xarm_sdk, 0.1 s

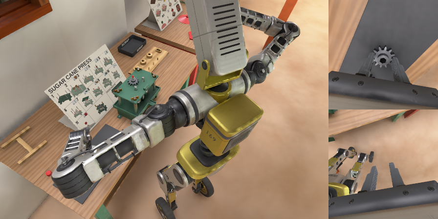R 331 -320 307, 0 0 -100, 43 -90 0, 30. L 245 470 35, 1 0 -100, -68 -73 -1, 42. Base. Camera -267 455 975, 49 -38 -79, -56 -83 5
right.set_servo_cartesian([330.9, -320.1, 307.5, 179.8, -0.2, 25.8])
right.set_gripper_position(230)
left.set_servo_cartesian([244.6, 470.3, 35.3, -179.7, -0.2, -43.0])
left.set_gripper_position(323)
base.move(0.0, 0.0, 0.0)

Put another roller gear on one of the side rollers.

left.set_servo_cartesian([244.5, 470.6, 35.5, -180.2, -0.4, -42.4])
left.set_gripper_position(14)
base.move(-0.1, 0.1, 0.0)
